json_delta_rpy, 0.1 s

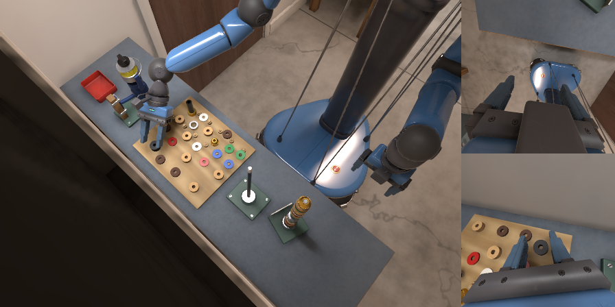R 671 -329 59, 68 31 -67, 42 -91 0, 44. L 338 240 126, 0 0 -100, 0 -100 0, 94. Base. Camera 759 162 892, -25 -30 -92, -70 72 -5

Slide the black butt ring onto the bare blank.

{"right": {"position": {"x": -0.1, "y": 0.0, "z": -6.9}}}
